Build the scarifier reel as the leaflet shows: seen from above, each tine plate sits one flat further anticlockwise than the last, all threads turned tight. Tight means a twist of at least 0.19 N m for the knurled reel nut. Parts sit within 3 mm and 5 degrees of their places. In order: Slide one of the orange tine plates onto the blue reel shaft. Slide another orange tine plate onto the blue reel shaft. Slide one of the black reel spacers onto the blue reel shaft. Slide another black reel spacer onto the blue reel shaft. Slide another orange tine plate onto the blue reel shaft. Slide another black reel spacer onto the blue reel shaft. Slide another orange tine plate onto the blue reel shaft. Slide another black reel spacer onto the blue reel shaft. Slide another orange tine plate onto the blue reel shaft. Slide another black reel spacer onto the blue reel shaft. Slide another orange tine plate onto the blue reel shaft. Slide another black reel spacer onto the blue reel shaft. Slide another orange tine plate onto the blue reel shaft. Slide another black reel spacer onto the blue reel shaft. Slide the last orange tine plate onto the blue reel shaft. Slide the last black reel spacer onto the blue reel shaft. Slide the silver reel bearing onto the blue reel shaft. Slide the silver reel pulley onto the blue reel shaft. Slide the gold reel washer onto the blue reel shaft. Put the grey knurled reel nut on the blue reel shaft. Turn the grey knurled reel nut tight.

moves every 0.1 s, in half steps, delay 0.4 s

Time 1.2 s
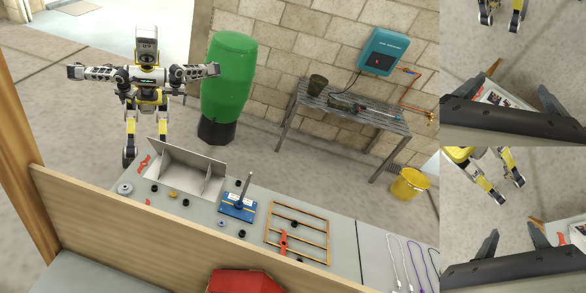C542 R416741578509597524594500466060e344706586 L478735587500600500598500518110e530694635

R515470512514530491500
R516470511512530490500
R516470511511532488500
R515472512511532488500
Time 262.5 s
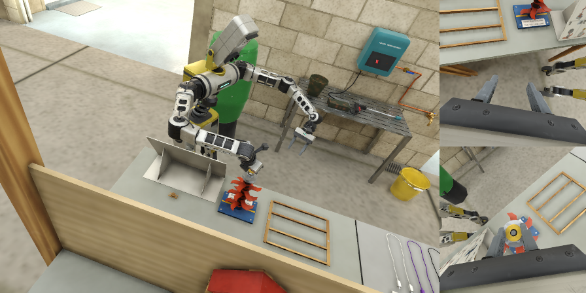C542 R585720460541582540569500428032e495678465 L657743527468587461423500564061e641685611

R498524501
R500518500
R500510500
hold
hold
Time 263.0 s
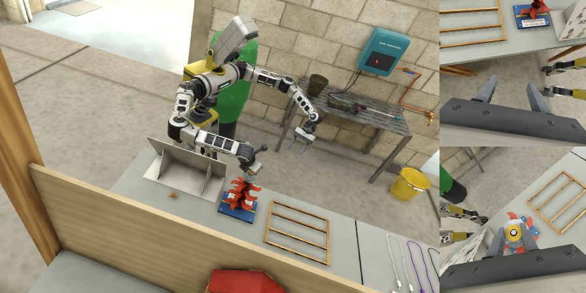C542 R585722460541582540569500428032e495679465 L657743527468587461423500564061e641685611

hold
R500500500500500500528
hold
hold
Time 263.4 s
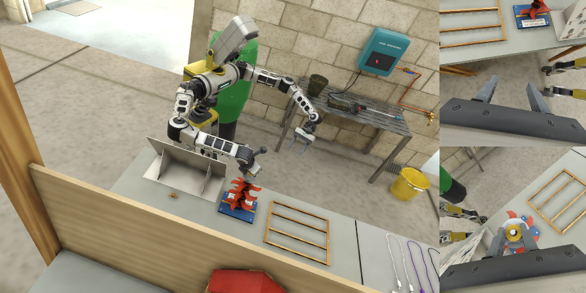C542 R584724460541582540569500428032e495680465 L657743527468587461423500564061e641685611

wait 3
R488494489
R474490474
R455490458498500501500
R438498449495500503500
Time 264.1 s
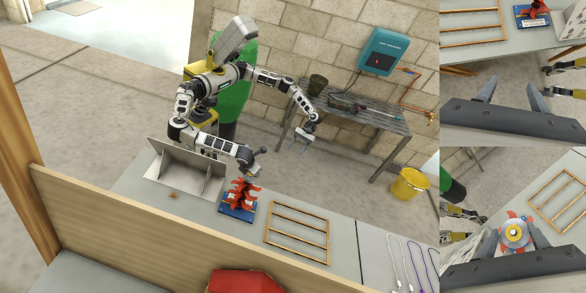C542 R584724460541582540569500428060e495680465 L657743527468587461423500564061e641685611

R430522449493500507500e463498505
R430546456489500512500e467502504
R432562463486500516500e468506506
R432566467486500516500
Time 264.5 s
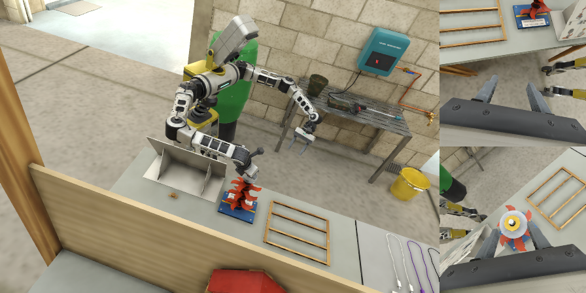C542 R579723455541582539569500428060e492680465 L657743527468587461423500564061e641685611

R433566469485500514500
R432568467485500514500
R434568466486500516500
R435568468486500516500
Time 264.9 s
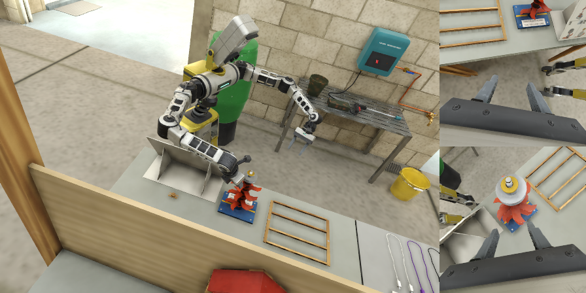C542 R563731445534588532569500428060e484680466 L657743527468587461423500564061e641686611

R433568469485500517500
R434568466484500515500
R434568466485500514500
R433568469485500514500
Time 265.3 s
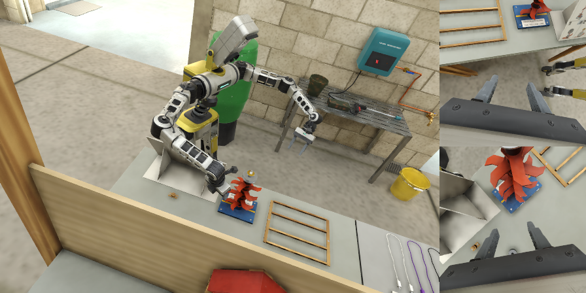C542 R548746438524595523569500428060e478683468 L657743527468587461423500564061e641685611

R433566469485502514500
R438566468485502514500
R451566474489500512500
R468564482494498509500e520514494
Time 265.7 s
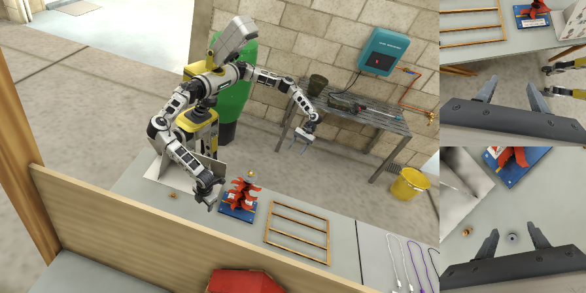C542 R533762431512599512570500428060e474686469 L657743527468587461423500564061e641685611

R483548492496500505500
R495530496
R497516499
hold
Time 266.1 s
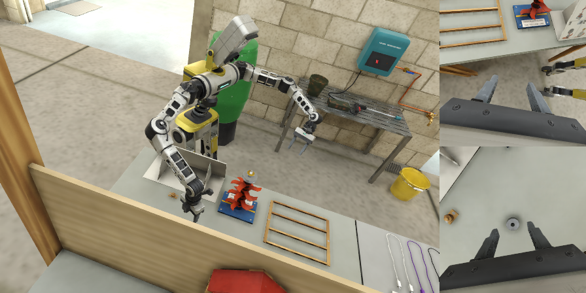C542 R520777425502600502569500428060e473689470 L657743527468587461423500563061e641685611

hold
hold
hold
R500510500
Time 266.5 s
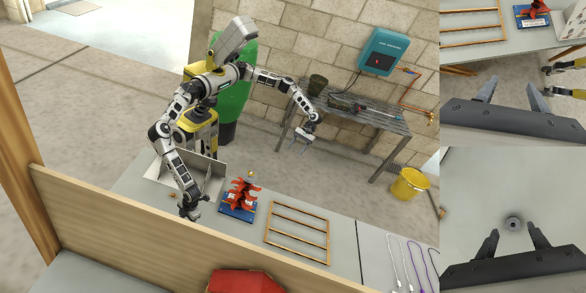C542 R517784423500600500569500428060e477691469 L657743527468587461423500564061e641686611

R500522500
R500532500
R499534498
R497528499
R500518500
R500510500
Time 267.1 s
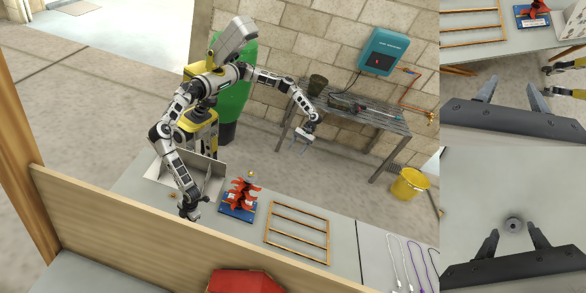C542 R517787424500600500569500428060e478692469 L657743527468587461423500563061e641686611

hold
R500500500
hold
R500500500500500500460
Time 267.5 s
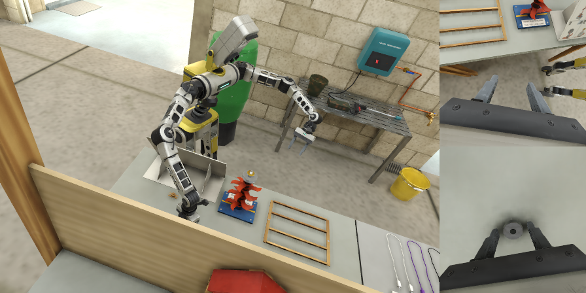C542 R517793423500600500569500428060e480695468 L657743527468587461423500564061e641686611

R500500500500500500460
R500500500500500500460
R500500500500500500490
R500500500500500500490
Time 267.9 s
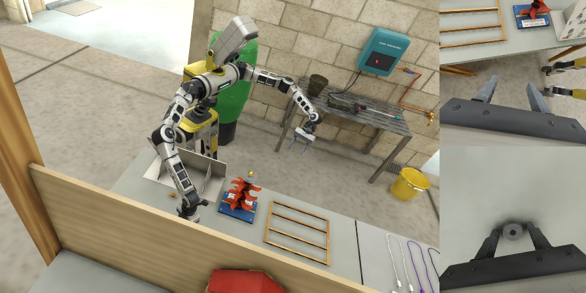C542 R517793423500600500569500428059e481695468 L657743527468587461423500564061e641686611

R500500500500500500490
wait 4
R500480500
R504456502
R517428508500498500500
R534412516500496500500
R548408524500496500500
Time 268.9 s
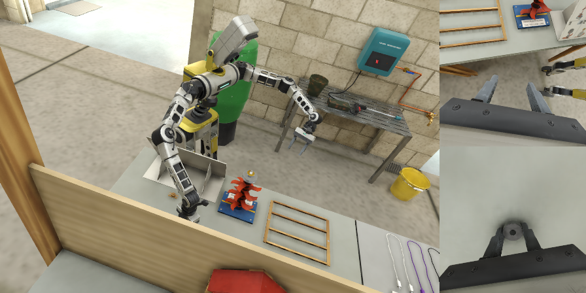C542 R517793423500600500569500428038e481695468 L657743527468587461423500564061e641686611

R556412529500494500500
R561416530500494500500
R562416532500494500500e513474494
R563416533500494500500e521472492
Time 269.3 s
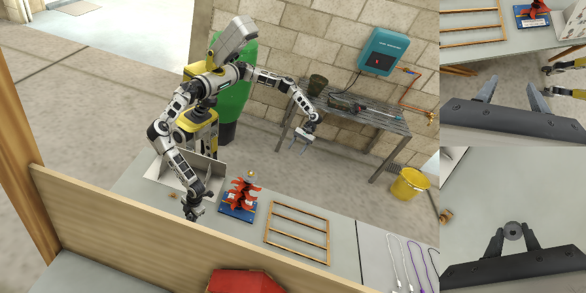C542 R522776426500600500570500429038e475689469 L657743527468587461423500564061e641686611

R562416532500494500500
R562418532503494501500
R562418532502492499500
R562416532500492500500
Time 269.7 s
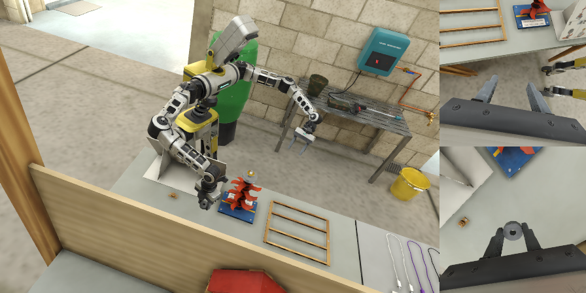C542 R536757433500600499574500432038e476684469 L657742527468587461423500564061e641685611

R562416532500494500500
R562418532500494500500
R562424532500494500500
R562440532e559470500
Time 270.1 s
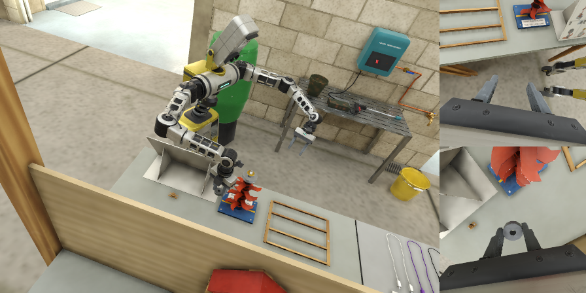C542 R550739439500600500577500436038e482679467 L657743527468587461423500564061e641685611

R564456531500498500500e557472504
R560476528500498500500
R554490525
R542498521
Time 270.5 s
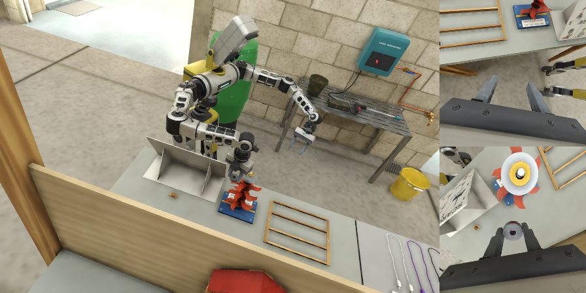C542 R564722446500600500580500440038e493673466 L657743527468587461423500564061e641685611

R530500517
R515502509
hold
R500500500
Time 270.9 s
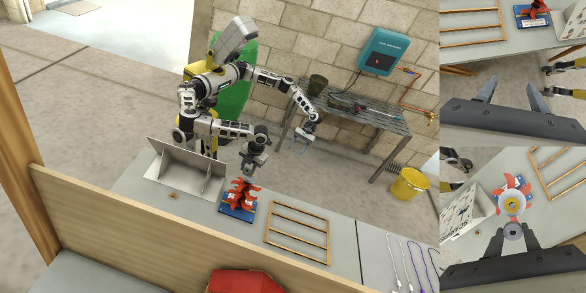C542 R577717452499600500580500441038e505669467 L657743527468587461423500564061e641685611

hold
hold
hold
hold
R508500509
